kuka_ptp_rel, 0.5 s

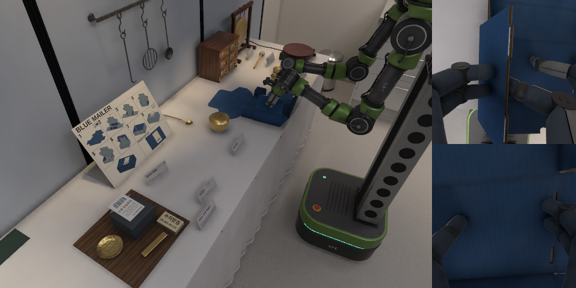R joints -12 11 82 37 -77 94, 561 -59 20, 19 -1 -98, 1 -100 2, 91, tips 0 -54 145, 12 53 147, -12 56 145. L joints -8 1 109 42 -81 94, 536 75 124, 39 -9 -92, -2 -100 9, 4, tips 0 0 129, 12 -19 130, -12 -23 128. Torso joints 618. Base. Camera 264 1371 1006, 30 -68 -67, -91 -41 1

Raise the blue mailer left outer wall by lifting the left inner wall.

R: GRIP(90.2)
L: PTP_REL {A1 -0.35, A2 -0.16, A3 0.10, A4 -0.44, A5 0.56, A6 0.11}
L: GRIP(0.3)
L: SET_thumb({thumb_x 0.0, thumb_y -0.6, thumb_z -1.1})
L: SET_index({index_x 0.0, index_y -0.9, index_z 0.0})
L: SET_middle({middle_x 0.0, middle_y 0.1, middle_z 0.9})
